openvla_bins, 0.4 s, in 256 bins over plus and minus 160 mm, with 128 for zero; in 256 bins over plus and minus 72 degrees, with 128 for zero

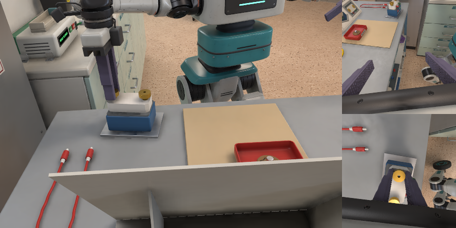R -147 -57 736, 6 84 54, 10 -55 83, 29. L 481 -245 803, -77 61 18, -28 -58 76, 128. Camera 449, -6 -84 -55

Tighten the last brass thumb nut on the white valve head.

128 128 128 132 188 167 41 128 128 128 128 128 128 255
